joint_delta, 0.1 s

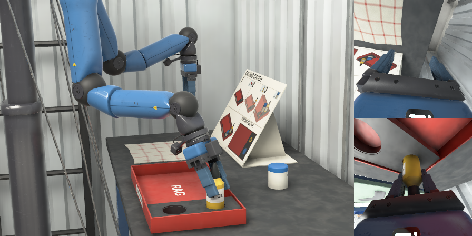R joints 45 -4 97 0 -67 0, 386 -518 83, 31 -30 -90, 70 71 0, 44. L joints 18 13 97 0 -110 -18, 485 350 172, 0 0 -100, 0 100 0, 94. Torso joints 845. Base. Camera 67 -1838 557, 16 96 -21, 98 -17 -3

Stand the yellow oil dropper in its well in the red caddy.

R500500497500502500491 B500500500
